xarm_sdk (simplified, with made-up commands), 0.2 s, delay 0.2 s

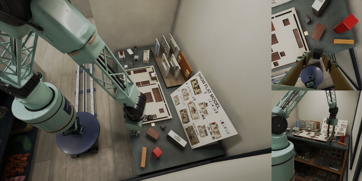R 604 -358 103, 0 0 -100, -51 -86 0, 53. Base. Camera 540 -605 949, 14 52 -84, 96 -28 -1
arm.set_servo_cartesian([603.9, -357.8, 103.2, -179.8, 0.0, -30.3])
arm.set_gripper_position(257)
base.move(0.0, 0.0, 0.0)

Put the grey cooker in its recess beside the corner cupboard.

arm.set_servo_cartesian([602.2, -359.5, 97.4, -180.5, 0.0, -30.3])
base.move(0.0, 0.2, 0.0)
